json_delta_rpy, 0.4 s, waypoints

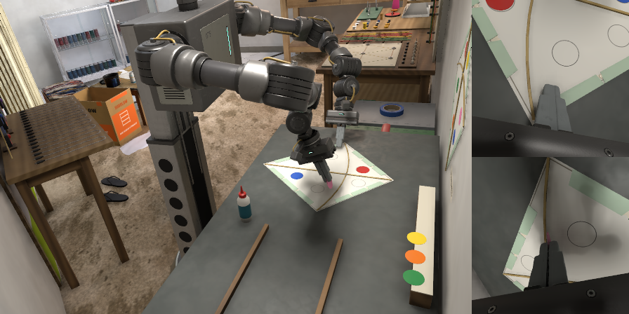R 488 -128 50, 37 -3 -93, -92 7 -38, 0. L 487 142 16, -4 -57 -82, -100 6 0, 0. Base. Camera 651 -1077 713, -38 78 -50, 92 36 -14

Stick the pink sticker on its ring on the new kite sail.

{"right": {"position": {"x": -1.6, "y": 0.0, "z": -5.4}, "rotation": {"roll": 0.0, "pitch": 0.1, "yaw": 0.3}}, "left": {"position": {"x": -0.6, "y": -0.1, "z": -3.3}, "rotation": {"roll": 0.3, "pitch": -0.1, "yaw": -0.2}}}
